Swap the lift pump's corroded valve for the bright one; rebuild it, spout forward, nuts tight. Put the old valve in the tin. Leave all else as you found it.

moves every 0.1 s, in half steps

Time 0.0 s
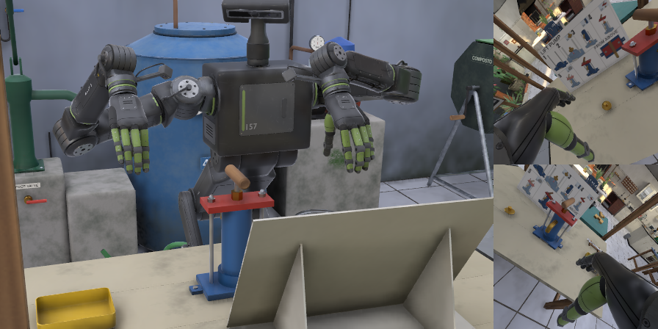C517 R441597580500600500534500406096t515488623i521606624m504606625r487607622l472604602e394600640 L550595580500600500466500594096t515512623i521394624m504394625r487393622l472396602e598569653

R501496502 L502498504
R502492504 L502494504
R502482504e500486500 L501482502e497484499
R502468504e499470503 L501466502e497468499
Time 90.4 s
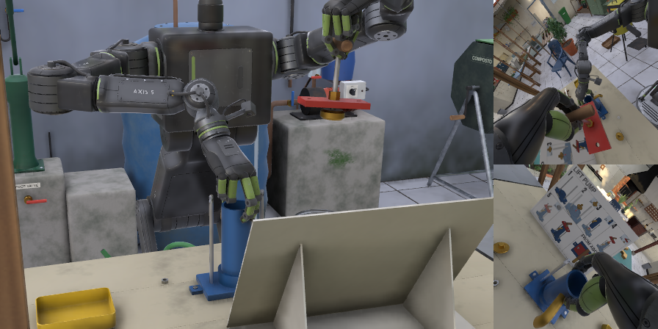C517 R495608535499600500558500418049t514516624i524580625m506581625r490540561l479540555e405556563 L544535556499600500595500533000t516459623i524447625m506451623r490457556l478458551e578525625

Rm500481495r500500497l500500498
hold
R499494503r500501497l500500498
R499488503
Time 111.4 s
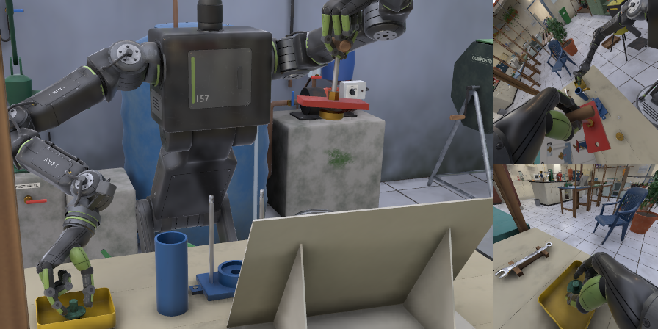C517 R423638500535582455421500438017t515524624i515569625m507543570r490541561l478540556e373585589 L543535556500600500595500533000t515459623i524447624m505450623r490457556l478458551e578525625

R499472503t500501500m500500506r500499505
R500450504i500499500m500500502r500499505l500500502
R503428510m500501502
R508426527499498498500
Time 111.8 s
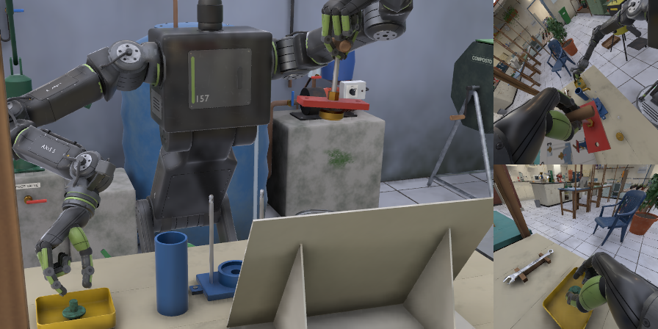C517 R424627501535582455421500438016t515525624i515569625m507543573r490540566l478539559e371581589 L543535556500600500595500533000t515459623i524447624m505450623r490457556l478458551e578525625

R514442551499494498500
R522468579499490498500
R529488596496488497500
R534498605495488496500
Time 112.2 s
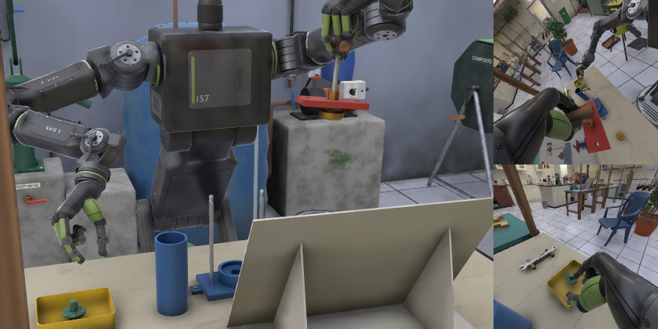C517 R429622518540580456426500433016t515525624i515569625m507544574r490540566l478539559e365576594 L543535556500600500595500533000t515459623i524447624m505450623r490457556l478458551e578525625

R536502605497488495500
R546502598498486496500e491494509
R560502586499486498500
R576500570499484498500
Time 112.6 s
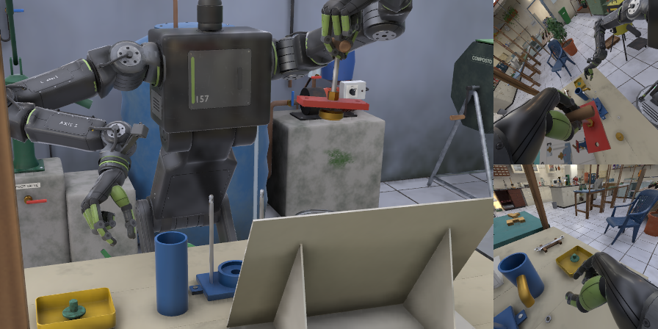C517 R438622535545579458432500427016t515525624i515569625m507544574r490540566l478539559e363575596 L543535557500600500595500533000t515459623i524447624m505450623r490457556l478458551e577525625

R590502561499484498500
R596502553499484498500
R600500546500486500500e575570457
R602496538500488500500e589566454
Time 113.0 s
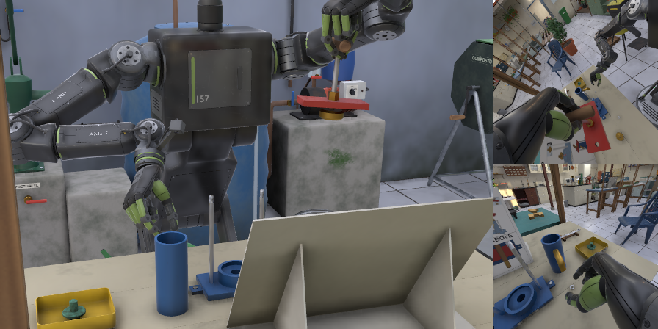C517 R459623546550579464441500420016t515525624i515569625m507544574r490540566l478539559e375589589 L543535556500600500595500533000t515459623i524447624m505450623r490457556l478458551e577525625

R607492531499490498500e601562455
R607494526498492496500e609556462
R606494524496494497500e610548468
R606494524497492499500e611538474
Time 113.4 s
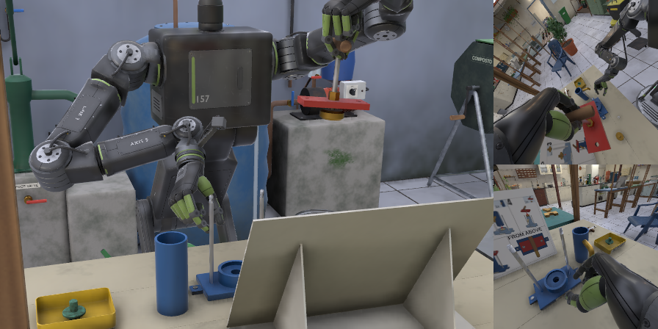C517 R485623552553578466446500416016t515525624i515569625m507544574r490540566l478539559e398601581 L544535556500600500595500533000t515459623i524447624m505450623r490457556l478458551e577525625

R607492526499492498500e612528480
R606496524498492496500e607522488
R606500524497492495500e599518494
R602508525495490491500e583516503
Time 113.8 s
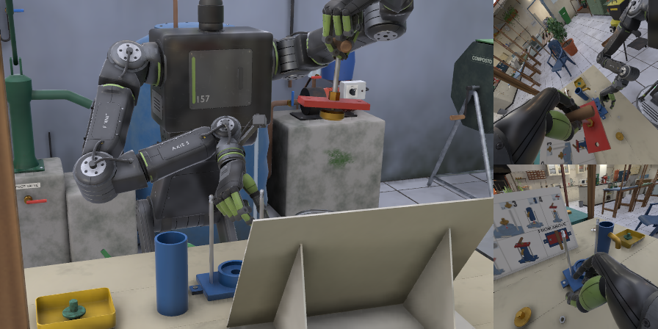C517 R505623556556576468451500413016t515525624i515569625m507544574r490540566l478539559e421607578 L544536556499600500595500533000t515459623i524447624m505450623r490457556l478458551e577525625

R599518524492486486500e566518512
R592528523493484483500e551520518
R582532522492486481500e540518519
R561524517491490484500
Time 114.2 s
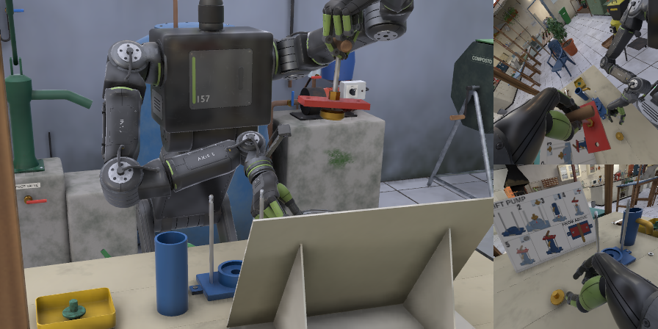C517 R528629561568567471460500408016t515525624i515569625m507544574r490540566l478539559e433610581 L544535557499600500595500533000t515459623i524447624m505450623r490457556l478458551e577525625

R536516512494492489500
R515508508
hold
hold
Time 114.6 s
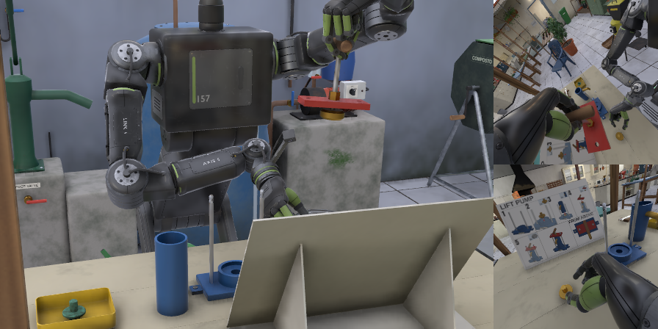C517 R532631562571564471463500407016t515525624i515569625m507544574r490540566l478539559e436612583 L544535557499600500595501533000t515459623i524447624m505450623r490457556l478458551e577525625

hold
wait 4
R495498498
hold
Lt509469483
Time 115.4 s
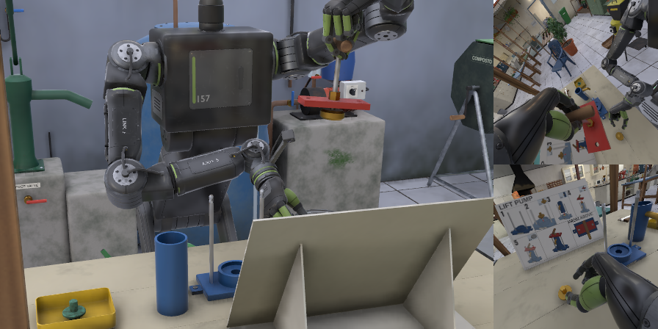C517 R531631561571564471463500407016t515525624i515569625m507544574r490540566l478539559e435612583 L544535557499600500595501533000t515459623i524447624m505450623r490457556l478458551e577525625

hold
hold
R506504499t500502500i500498500
R515512494t500507499i501494499m499500498r500500498l501500499
R524520489t500502500i500498500m499500500r499500500l501500500
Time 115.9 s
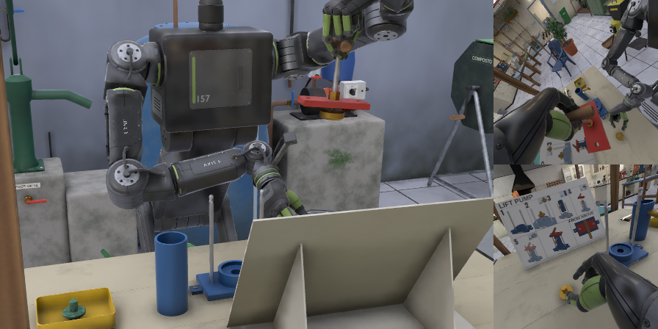C517 R533633561571564471463500407013t515527624i515567625m507544574r490540566l479539559e436612583 L544535557499600500595500533000t515459623i524447624m505450623r490457556l478458551e577525625

R527524488t500499500i500501500r500500501
R525524491r500500501l500500501
R520520494m500500501e516498500
R512514496
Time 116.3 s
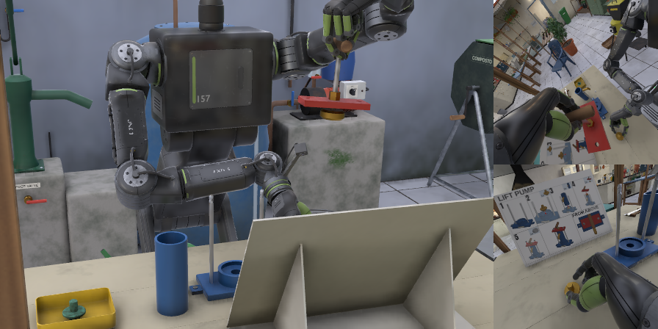C517 R539638558571565471462500407014t515526624i515567625m506544574r490540566l479539560e441613585 L544536557499600500595501533000t515459623i524447624m505450623r490457556l478458551e577525625

R508506498
R503502501
hold
hold
R496498502t500504500i500497500
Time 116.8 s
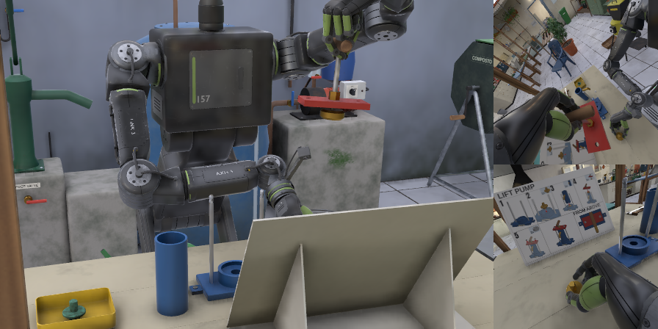C517 R540640558571564471462500407014t515526624i515567625m506544574r490540566l479539560e442612585 L544535557499600500595501533000t515459623i524447624m505450623r490457556l478458551e577525625

hold
Rt500504500i500496500
Rt500504500i500496500
Ri500496500
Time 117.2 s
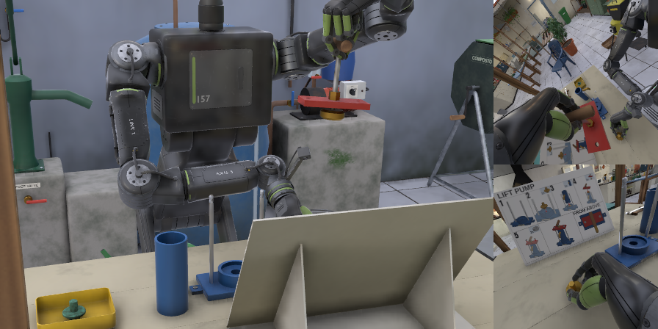C517 R540640558571564471462500407007t515531624i516563625m506543574r490540566l479539560e442613585 L544535557499600500595501533000t515459623i524447624m505450623r490457556l478458551e577525625

Rt500503500i500496500
Rt500503500i500496500
Rt500503500i500496500
Rt500503500i501495500
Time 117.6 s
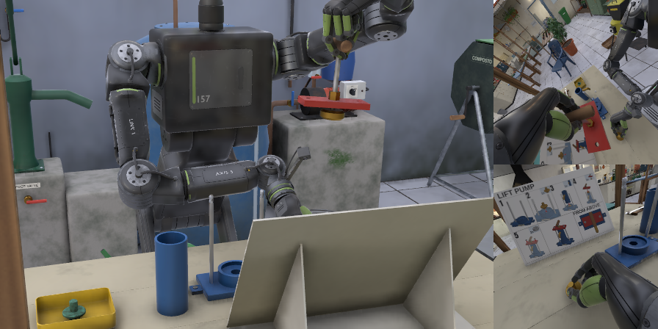C517 R540640558571564471462500407002t515534624i516560626m506543574r490540566l479539560e442613585 L544535557499600500595501533000t515459623i524447624m505450623r490457556l478458551e577525625

Rt499500500i500499500
Rt500504499i501496499m500500499r500500499l500500499
Rt501508497i501492497m500500497r500500497l500500497
Rt501510497i501490497l501500497
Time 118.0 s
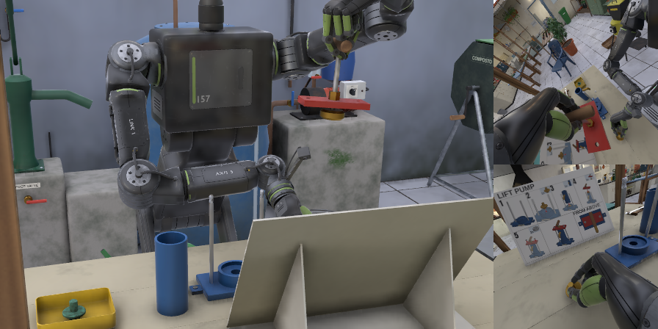C517 R540640558571564471462500407000t515536624i516557625m506544573r490540564l478539558e442613585 L544535557499600500595501533000t515459623i524447624m505450623r490457556l478458551e577525625

Rt501511497i501489496m500500497r500500497
Rt500506498i501494498m500500497r500500497l501501498
Rt500506498i501494497m500500497r500500497l501500498
Rt499499502i499501502m500500504r500500504l500500503
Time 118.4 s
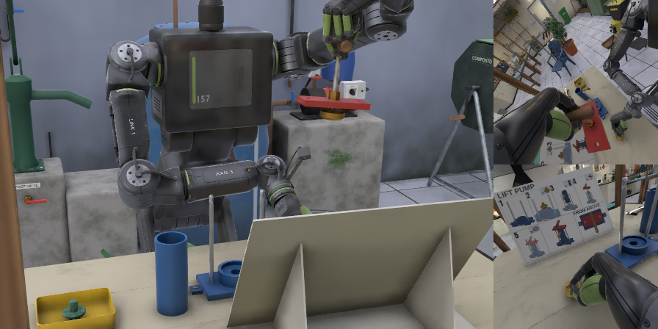C517 R540640558571564471462500407000t516541622i517552624m506544569r490540561l479540555e442613585 L544535557499600500595501533000t515459623i524447624m505450623r490457556l478458551e577525625

hold
Rt500500502i500500502
Rt500503500i500497500
Rt501507498i501493498m500500499r500500499
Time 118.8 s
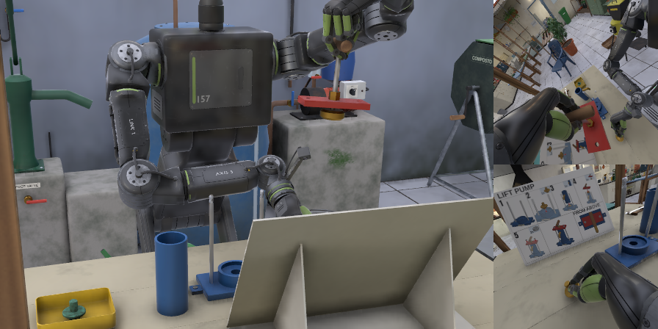C517 R540640558571564471462500407000t515540625i516553626m506544574r490540566l479539559e442613585 L544535557499600500595501533000t515459623i524447624m505450623r490457556l478458551e577525625

Rt501513496i502486495m500500497r500500497l500500498
R498492501t501510496i502489496l501500497
R498486501t501505498i501495498m500500497r500500497
R496486502t501506498i501494498m500500497r500500497l500500498
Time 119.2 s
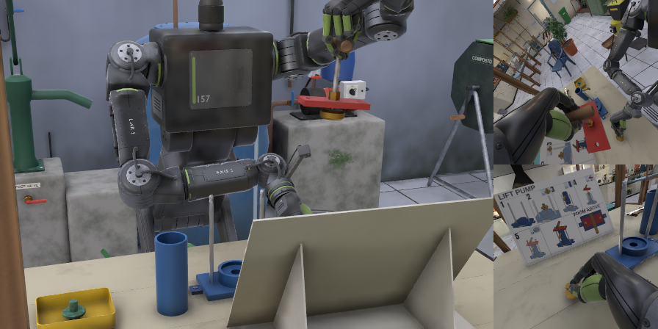C517 R540638558571564471462500407000t515541624i517552626m506544571r490540563l479539556e442612584 L544535557499600500595501533000t515459623i524447624m505450623r490457556l478458551e577525625

Rt501511496i502489496m500500497r500500497l500500498
Rt502515495i503484494m500500497r500500497l500500498
Rm500500497
R496496502t501511496i501489495m500500499r500500499
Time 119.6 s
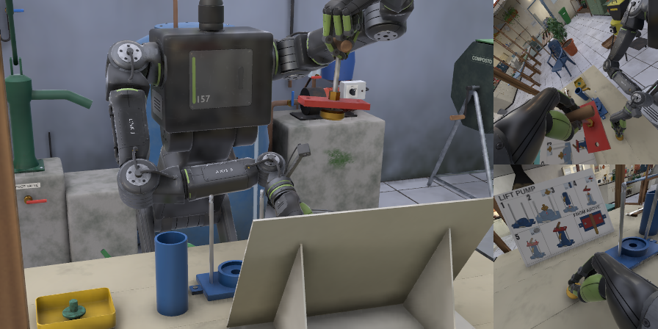C517 R540638558571564471462500407000t515542624i521550626m506544567r491540560l479539554e442612584 L544535557499600500595501533000t515459623i524447624m505450623r490457556l478458551e577525625

R493494504t500504499i497496498m500500503r500500502l500500502
R488490504t500487500i495511500m500500506r499501505l500500504
R483488507t500483500i497518500m500500506l500499503
R477484508t500485500i497516500m500500504l500499503
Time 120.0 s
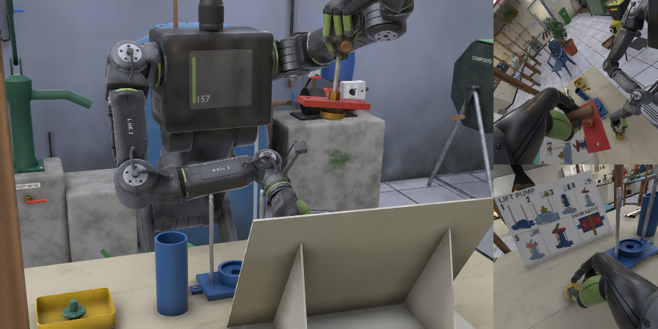C517 R538636558571564471463500407002t515533624i517558625m506544572r490540564l479539558e440612584 L544535557499600500595501533000t515459623i524447624m505450623r490457556l478458551e577525625

R470484507r500500502l500500502
R475486504i499503500
R484490504
hold
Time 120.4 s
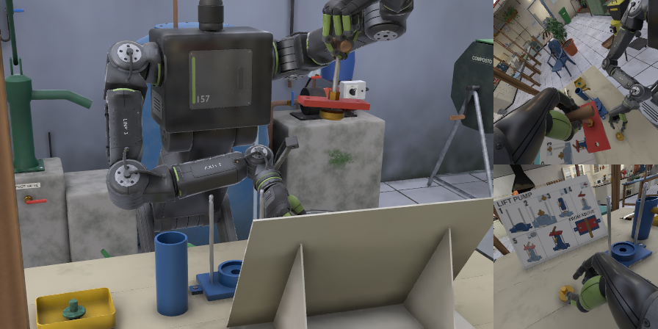C517 R533634559571564471463500407016t515525624i515568626m506544574r490540566l478539559e436612583 L544535557499600500595501533000t515459623i524447624m505450623r490457556l478458551e577525625

hold
hold
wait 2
R504502500
R512508498
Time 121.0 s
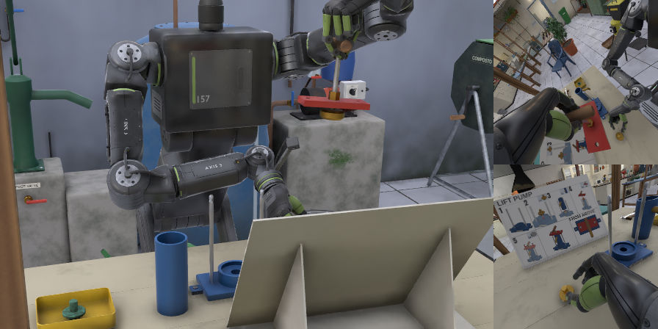C517 R534635559571564471462500407016t515525624i515568626m506544574r490540566l478539559e436612584 L544535557499600500595500533000t515459623i524447624m505450623r490457556l478458551e577525625

R520516496
R524520494
R522520495e517498502
R516516496e513496500
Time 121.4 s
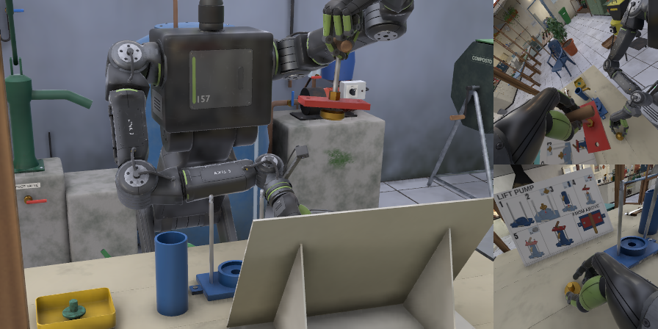C517 R539639557571564471463500407016t515525624i515568626m506544574r490540566l478539559e440613585 L544535557499600500595500533000t515459623i524447624m505450623r490457556l478458551e577525625

R510510497
R504506500
R500502500
hold
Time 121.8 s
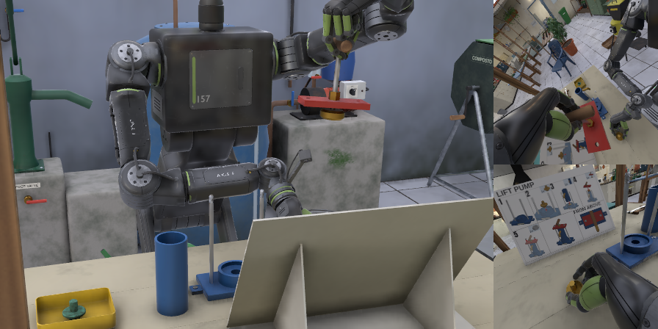C517 R540641557571564471462500407016t515525624i515568626m506544574r490540566l478539559e442613585 L544535557499600500595501533000t515459623i524447624m505450623r490457556l478458551e577525625

hold
Rt500506500i500494500
hold
Ri500494500
Rt500504500i501494500
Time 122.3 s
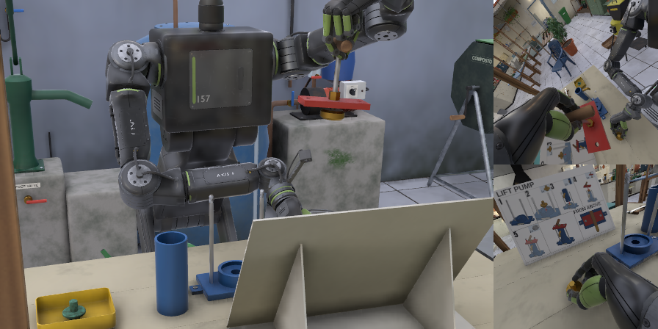C517 R540641557571564471462500407007t515531624i515562626m506544574r490540566l478539559e442613585 L544535557499600500595501533000t515459623i524447624m505450623r490457556l478458551e577525625

Rt500504500i501494500
Rt500504500i501494500
Rt500504500i500498500
Rt501504499i501494498
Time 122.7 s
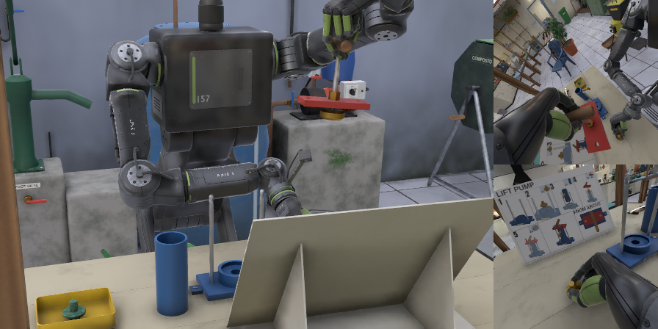C517 R540641557571564471462500407003t515533625i516559626m506544574r490540566l478539559e442613585 L544535557499600500595501533000t515459623i524447624m505450623r490457556l478458551e577525625

R499498503t501510497i502489496m500500497r500500497l501500498
Rt501514495i502484494
Rm500500497r500500497l501501497
Rt501515495i502484494m500500497r500500497l501501497
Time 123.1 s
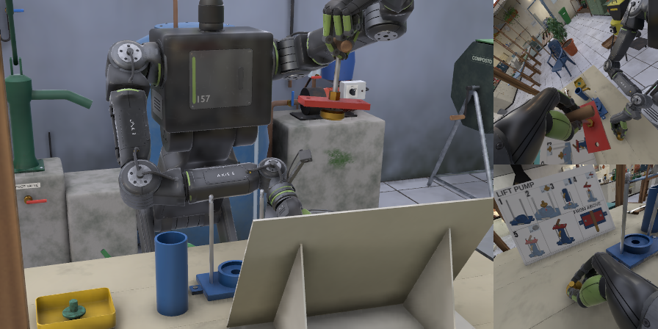C517 R541641557571564471462500407001t515534624i516557626m506544571r490540563l479539557e442613585 L544535557499600500595501533000t515459623i524447624m505450623r490457556l478458551e577525625

Rm500500497
Rm500500497r500500497l500500498
Rm500500497r500500497l500500498
hold
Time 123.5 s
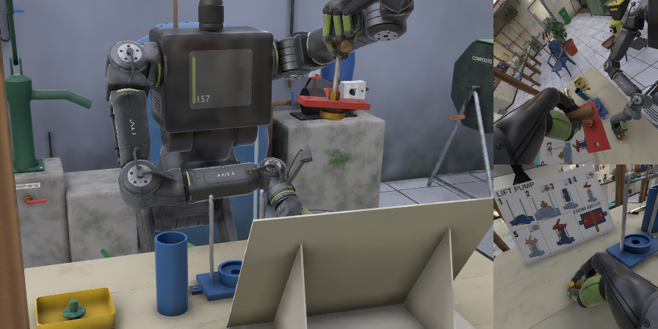C517 R541641557571564471462500407002t515534624i516557626m506544567r490540559l479540554e442613585 L544535557499600500595501533000t515459623i524447624m505450623r490457556l478458551e577525625

R496490502m500500497r500501497l500501498
R496478502
R496460500m500500497l500501498
R494448501
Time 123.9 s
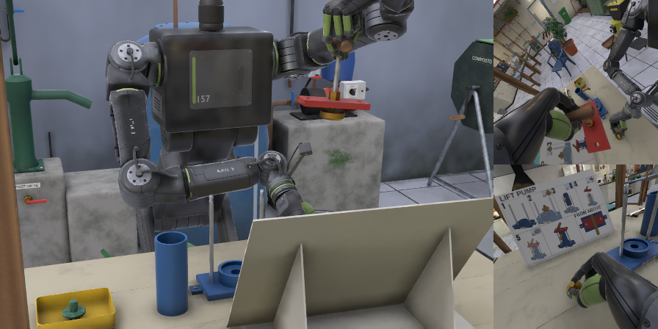C517 R540637557571564471462500407002t514534624i516557626m506544565r490541557l478541552e442612584 L544536557499600500595501533000t515459623i524447624m505450623r490457556l478458551e577525625

R480446501t502515495m500501498r500501499l500501499e492482481
R463450504501502502500e481482478
R437460505503504505500e463490481
R415472507504506507500r499501499e445496486
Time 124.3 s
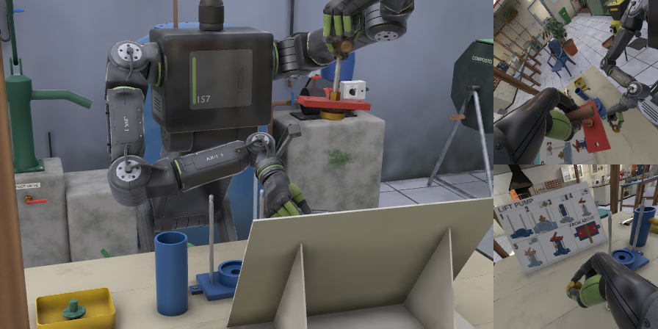C517 R533627557569566471461500408002t515534624i516557626m506545563r490542556l478542551e438609581 L544536557499600500595501533000t515459623i524447624m505450623r490457556l478458551e577525625

R400482504505508509500e432496491
R395488500504512507500e426496494
R397494490502516504500e425496500
R399500477500522500500e425498504
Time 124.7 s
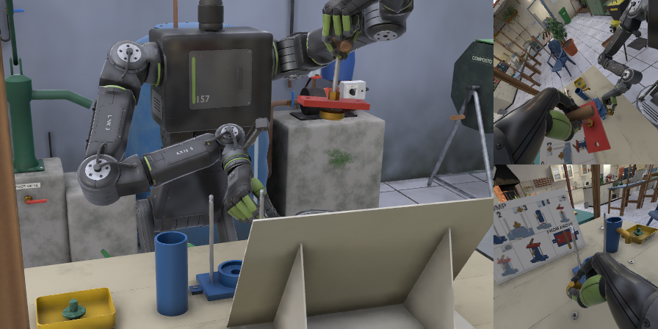C517 R509624556563570466452500412002t515534624i516557626m506545563r489542556l478542551e422608579 L544535557499600500595500533000t515459623i524447624m505450623r490457556l478458551e577525625

R407506462498528496500e432498509
R420510452496530493500e447500511
R443510449494532494500e473502510
R462510446495536496500
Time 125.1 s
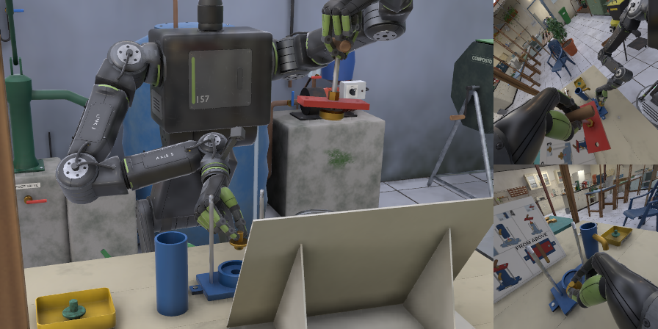C517 R493627545556566450434500425002t515534624i516557626m506545563r489543556l478542551e411608581 L543535556500600500595500533000t515459623i524447624m505450623r490457556l478458551e577525625

R482508450497532495500e524516510
R495506462498526496500e531526515
R500502475497518499500e528522514
R501500488497510499500e517514511
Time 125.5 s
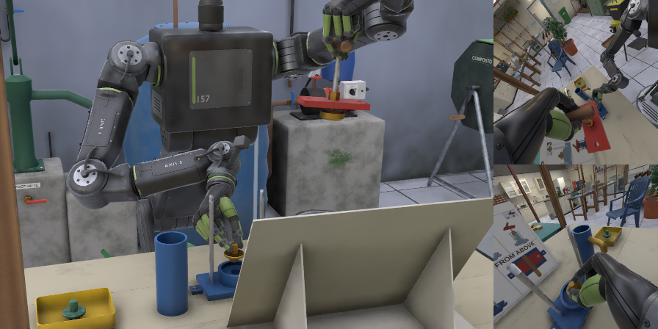C517 R492628537548565440422500438002t515534624i516557626m506545563r489543556l478542551e416613584 L544536556499600500595500533000t515459623i524447624m505450623r490457556l478458551e577525625

R498498496e507508505
hold
hold
hold
hold
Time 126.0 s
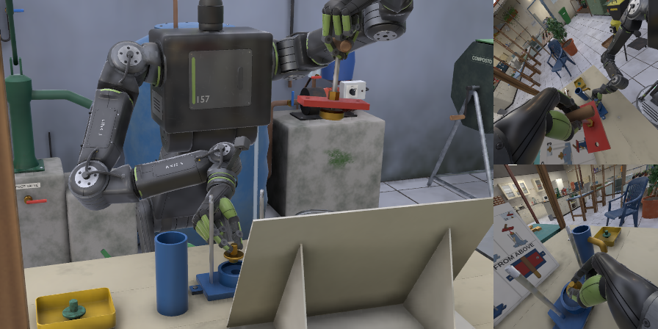C517 R492628536548564440421500438002t515534624i516557626m506545563r489543556l478542551e417614585 L544535557499600500595500533000t515459623i524447624m505450623r490457556l478458551e577525625

hold
hold
R499496503
R500496504
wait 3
R500502500
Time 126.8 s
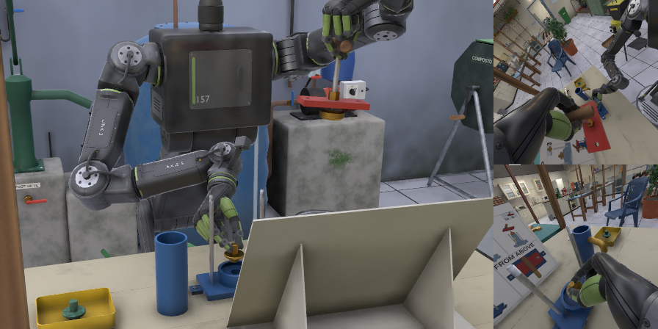C517 R492628537548564440421500438002t515534624i516557626m506545563r489543556l478542551e417614585 L544535556499600500595500533000t515459623i524447624m505450623r490457556l478458551e577525625

R503508496
R504512495
R503512496
R501512497t503515495i502485495r500501500
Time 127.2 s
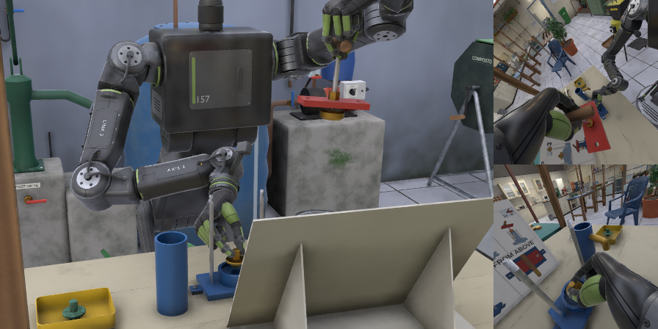C517 R493631536548564440421500438002t515534624i516557626m506545563r489543556l478542551e417614586 L544535556499600500595500533000t515459623i524447624m505450623r490457556l478458551e577525625

R500510500
R499512503
R499512503
R499510503
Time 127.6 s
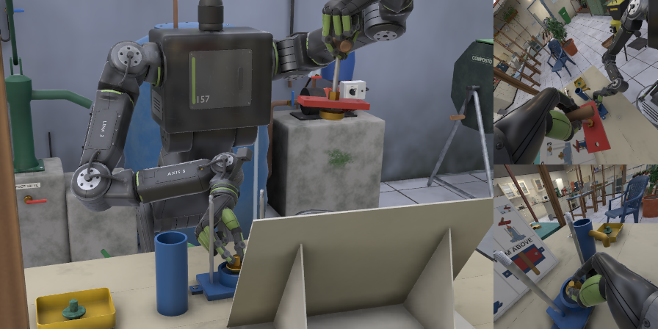C517 R493634535547564440421500438002t515534624i516558626m506545563r490543556l478542551e417615587 L544535557499600500595500533000t515459623i524447624m505450623r490457556l478458551e577525625

R499508503
hold
hold
R499498503
hold
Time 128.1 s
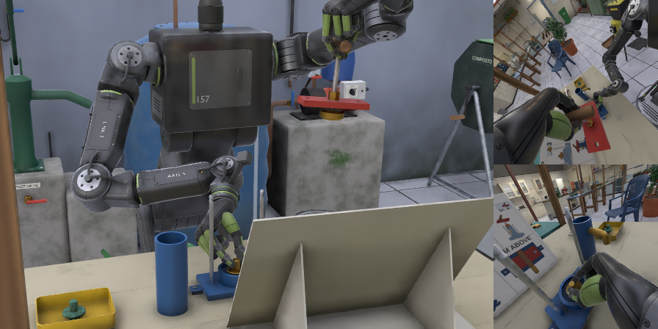C517 R493636535548564440421500438002t515534624i516558626m506545563r490543556l478542551e417616587 L544535556499600500595500533000t515459623i524447624m505450623r490457556l478458551e577525625

Rt502511497i502488496
Rt501504499i501496499
Rt500499500i500501500
Rt500497500i499503500
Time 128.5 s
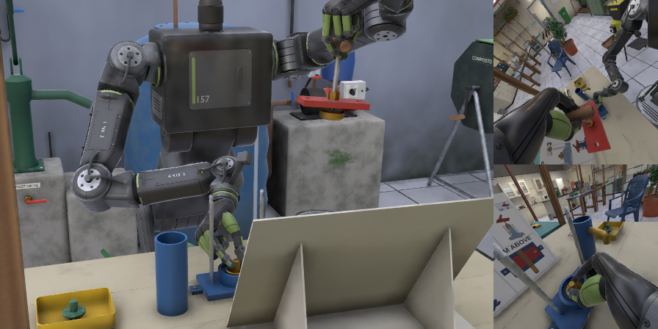C517 R493636535548564440421500438003t515533624i516559626m506545563r490543556l478542551e417616587 L544535556499600500595500533000t515459623i524447624m505450623r490457556l478458551e577525625

Rt500495500i499505500
Rt500490500i499511499m500498503r500498503l501498503
Rt500494500m500499503r500499503l500499503
Ri500505499m500499507r500498506l500499504
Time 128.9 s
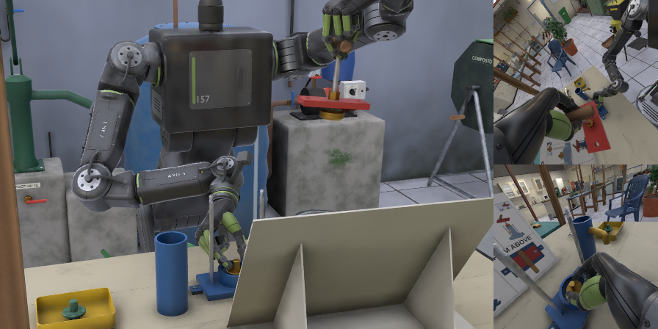C517 R493636535548564440421500438015t515525624i515568626m506544565r490542558l478541553e417616587 L544535557499600500595500533000t515459623i524447624m505450623r490457556l478458551e577525625

Rm500500504l500499502
Rr500500502l501498504
R497496504i500499500m500500502r500500502
R493488508m500500502r500500502l501499504
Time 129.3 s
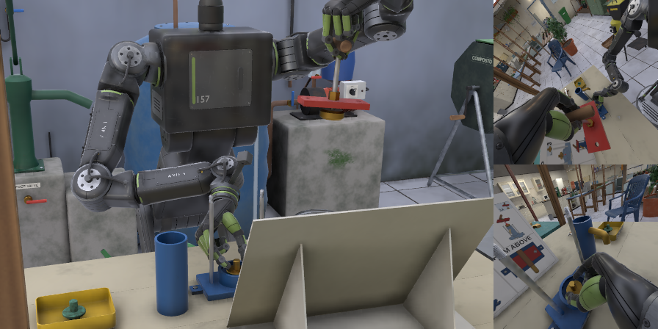C517 R493636535548564440421500438016t515525624i515569625m506543569r490541562l478539557e417616587 L544535556499600500595500533000t515459623i524447624m505450623r490457556l478458551e577525625

R489480513m500500502l501500502e493504508
R484468525500494500500m500500502r500500502e484506513
R482460535501486502500m500500502r500500502e470500507
R482458542502474504500m500500502e454488500
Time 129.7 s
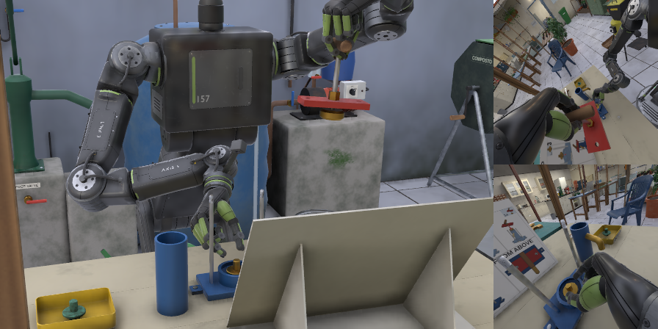C517 R490630540550565443425500434016t515525624i515569625m507543572r490541565l479539559e413616589 L544535556499600500595500533000t515459623i524447624m505450623r490457556l478458551e577525625

R483460545502468504500m500500502r500499501e445480495
R487468539502470504500
R493476529503478501500
R497486515502488499500
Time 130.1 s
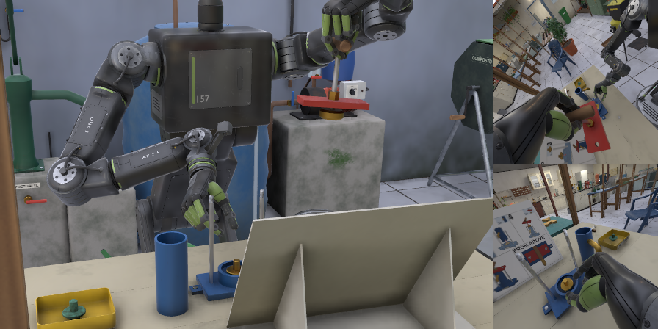C517 R488624548559567454439500421016t515525624i515569625m507543574r490540566l479539559e404612588 L544535557499600500595500533000t515459623i524447624m505450623r490457556l478458551e577525625

R499494507500496500500
hold
hold
hold
Rt500496501i500505501m499500505
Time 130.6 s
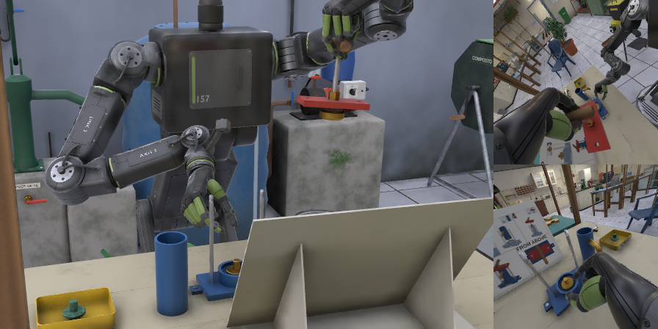C517 R488623549560567456441500419016t515525624i515569625m507543574r490540566l479539559e403612588 L544536556499600500595500533000t515459623i524447624m505450623r490457556l478458551e577525625

Rt500485502i502515502m499505523
Rt500472501i505527501m498527544
Rt501470498i505531498m499551545
Rt500476496i506522497m499550528
